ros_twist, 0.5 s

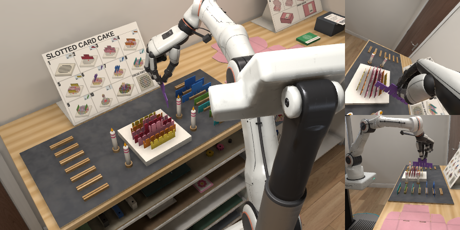R 694 -34 204, 4 10 -99, 30 95 11, 0, tips 22 59 176, 34 75 177, 9 76 177, -15 60 79, -31 60 72. Base. Camera -227 401 914, 67 -34 -66, -49 -87 -4

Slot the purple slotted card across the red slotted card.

twist: {linear: {x: -0.108, y: 0.131, z: 0.000}, angular: {x: 0.01, y: 0.00, z: 0.69}}
gripper: {position: 0.000}
thumb: {thumb_x: 0.000, thumb_y: 0.000, thumb_z: 0.000}
index: {index_x: 0.000, index_y: 0.000, index_z: 0.000}
middle: {middle_x: 0.000, middle_y: 0.000, middle_z: 0.000}
ring: {ring_x: 0.000, ring_y: 0.000, ring_z: 0.000}
little: {little_x: 0.000, little_y: 0.000, little_z: 0.000}
cmd_vel: {linear: {x: 0.000, y: 0.000}, angular: {z: 0.000}}
